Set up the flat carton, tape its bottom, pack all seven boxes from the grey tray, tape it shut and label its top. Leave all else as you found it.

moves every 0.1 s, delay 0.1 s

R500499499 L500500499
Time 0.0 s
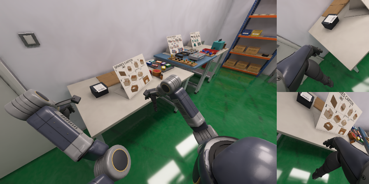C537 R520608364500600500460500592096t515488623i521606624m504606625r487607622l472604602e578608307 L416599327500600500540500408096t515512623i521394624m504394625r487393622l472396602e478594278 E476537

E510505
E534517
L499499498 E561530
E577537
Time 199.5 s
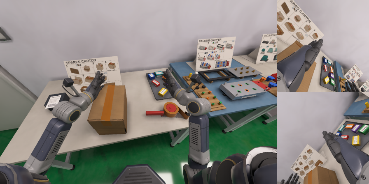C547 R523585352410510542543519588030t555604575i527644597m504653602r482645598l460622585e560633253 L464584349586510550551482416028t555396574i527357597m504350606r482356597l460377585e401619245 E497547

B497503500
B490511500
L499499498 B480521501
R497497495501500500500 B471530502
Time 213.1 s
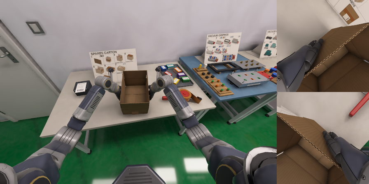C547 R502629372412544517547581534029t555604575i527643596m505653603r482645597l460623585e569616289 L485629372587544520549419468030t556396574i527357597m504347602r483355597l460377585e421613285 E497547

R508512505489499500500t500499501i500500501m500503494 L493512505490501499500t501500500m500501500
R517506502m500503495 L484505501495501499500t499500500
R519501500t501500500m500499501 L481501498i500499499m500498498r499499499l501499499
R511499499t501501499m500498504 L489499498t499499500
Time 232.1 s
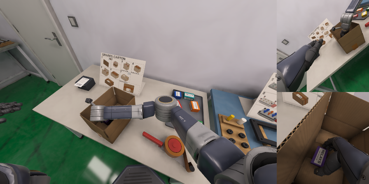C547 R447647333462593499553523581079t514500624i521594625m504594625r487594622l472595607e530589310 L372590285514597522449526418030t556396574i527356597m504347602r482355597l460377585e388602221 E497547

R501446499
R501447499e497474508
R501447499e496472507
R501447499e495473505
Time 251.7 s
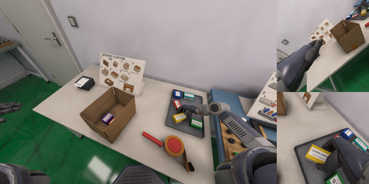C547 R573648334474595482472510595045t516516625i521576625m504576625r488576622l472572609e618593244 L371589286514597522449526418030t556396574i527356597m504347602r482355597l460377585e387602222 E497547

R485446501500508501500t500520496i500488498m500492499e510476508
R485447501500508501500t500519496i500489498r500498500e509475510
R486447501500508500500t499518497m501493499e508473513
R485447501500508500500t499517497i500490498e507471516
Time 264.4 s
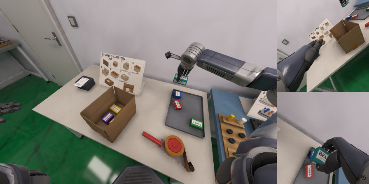C547 R562598375500600501543499590051t515514624i521580626m504580625r487580622l473576609e607546293 L371589285514597522449526418030t556396574i527356597m504347602r482355597l460377585e387602222 E497547

R450500482500502500500t501520496i499488498m500496499e476495522
R450500482500502500500t501521496e473497523
R450499482500502500500t501522496i499487498e470498523
R450499482500502500500i500487498m500495499r501496500e466498523
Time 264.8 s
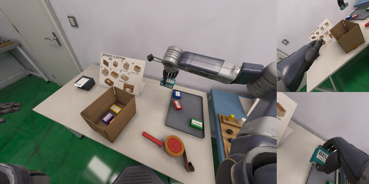C547 R540598367500600500546500589050t515515624i521580625m504580625r487580622l473576609e598544302 L371589285514597522449526418030t556396574i527356597m504347602r482355597l460377585e387602222 E497547

R450499481499502500500e463498522
R450499481499502500500e460499521
R451499482500502500500r500496499e458501519
R451500482500502500500e456501516
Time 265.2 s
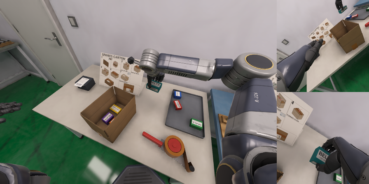C547 R518598360500600500549500587050t515515624i521580625m504580625r488580622l473576609e582543312 L371589285514597522449526418030t556396574i527356597m504347602r482355597l460377585e388602222 E497547

R450500482500502501500e453500513
R450499482500502501500e452501510
R451499481500502500500e450503507
R451500481500502500500e449505504
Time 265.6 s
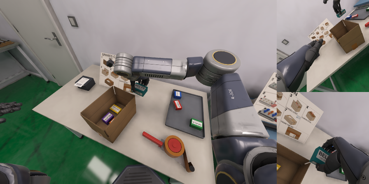C547 R495598352500600500552500586050t515515624i521579625m504580625r487580622l473576609e562544317 L371589285514597522449526418030t556396574i527356597m504347602r482355597l460377585e388602222 E497547

R451501482e448501499
R455509483500501500500e452498495
R463522486500502501500e459503494
R477536491
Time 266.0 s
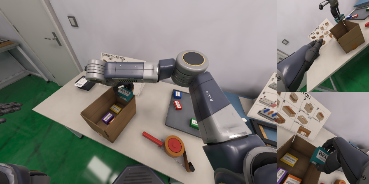C547 R475601345500600500554500584050t515515624i521579625m504580625r487580622l473576609e540544318 L371590285514597522449526418030t556396574i527356597m504347602r482355597l460377585e388602222 E497547

R491547496
R499552498e491527501
R502553499
R501552499
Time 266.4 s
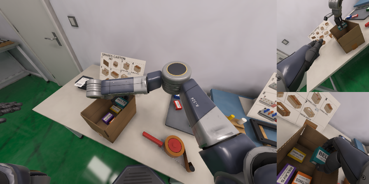C547 R470622344500600500555500584050t515515624i521579625m504580625r487580622l473576609e532553317 L372589285514597522449526418030t556396574i527356597m504347602r482355597l460377585e388602221 E497547

R501552498
R501550498
R501546499
R501537499
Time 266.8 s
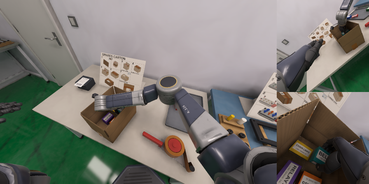C547 R470645343500600500555500584050t515515624i521579625m504580625r487580622l473576609e530567316 L372589285514597522449526418030t556396574i527356597m504347602r482355597l460377585e388602222 E497547

R502526499
R502515500
R501506499
hold
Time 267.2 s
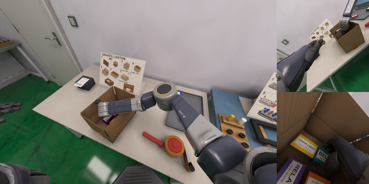C547 R471655344500600500555500584050t515514624i521579625m504580625r487580621l473576609e529575314 L372589285514597522449526418030t556396574i527356597m504347602r482355597l460377585e388602222 E497547

hold
Rt501516498i500490499m500497500r500498500
R501500499500500500500t500506500i500497500m500499500r500499500
Rt500499500i500501500m500501500r500501500l500501500
Rt500498500i500502500m500502500r500502500l500503500
Rt500497500i500503500m500503500r500504500l500504500
Rt500496500i500504500m500504500r500504500l500505500
Rt500490500i500510500m500510500r500510500l500513499
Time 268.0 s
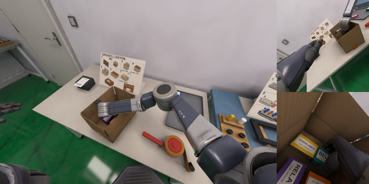C547 R471655344500600500555500584056t515512624i521582625m504582625r487582622l473579609e528575314 L372589285514597522449526418030t556396574i527356597m504347602r482355597l460377585e388602222 E497547

Ri500508500m500508500l500511500
Rt500494500
hold
Rl500502499
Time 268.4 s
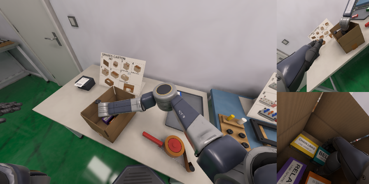C547 R471655344500600500555500584074t515502624i521591625m504591625r487592622l472592608e528575314 L372589285514597522449526418030t556396574i527356597m504347602r482355597l460377585e388602222 E497547

hold
R501496499
R501479499e501487503
R501460500e504476506
R501450500e504473506
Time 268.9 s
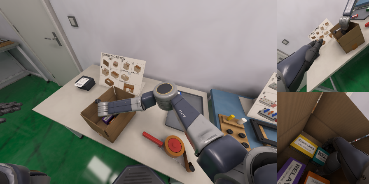C547 R470652343500600500555500584075t515502624i521591625m504591625r487592622l473590609e529573315 L372590285514597522449526418030t556396574i527356597m504347602r482355597l460377585e388602222 E497547

R501448499l499503499e506473505
R501447499e505471504
R501447499e504474502
R501447499e502472500
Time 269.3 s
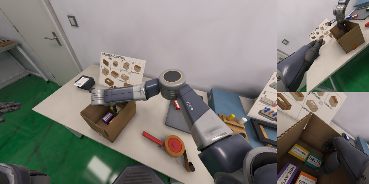C547 R470629344500600500555500584075t515502624i521591625m504591625r487592622l473592608e532559317 L372589285514597522449526418030t556396574i527356597m504347602r482355597l460377585e388601222 E497547

R503449500
R510451502500499500500
R519454507500498501500
R533469512501497502500e537481503
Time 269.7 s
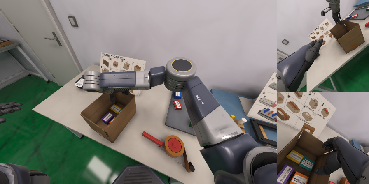C547 R472607344500600500554500584075t515502624i521591625m504591625r487592622l473592608e536549317 L372589285514597522449526418030t556396574i527356597m504347602r482355597l460377585e388602222 E497547

R544483516501497502500e548486502
R549493518501496502500e552493500
R550497518501496503500e553498497
R549499518501497503500e552499493
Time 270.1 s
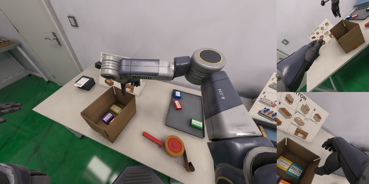C547 R489598351497600502550500587075t515502624i521591625m504591625r487592622l473592608e555543318 L372589285514597522449526418030t556396574i527356597m504347602r482355597l460377585e388602222 E497547

R549500518501497502500e550500489
R550500518501496502500e548503486
R550499518501496502500e547504483
R550500518501497502500e545504480
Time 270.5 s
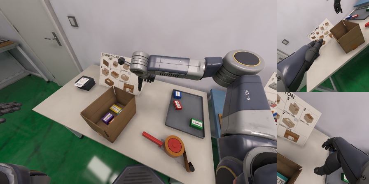C547 R510598359493600503545501589075t515502624i521591625m504591625r487592622l473592608e578543313 L371589285514597522449526418030t556396574i527356597m504347602r482355597l460377585e388602222 E497547

R550500519501497503500e541504478
R550499519501497503500e539507476
R550499518501497502500e534508476
R550501518501496502500e530508476
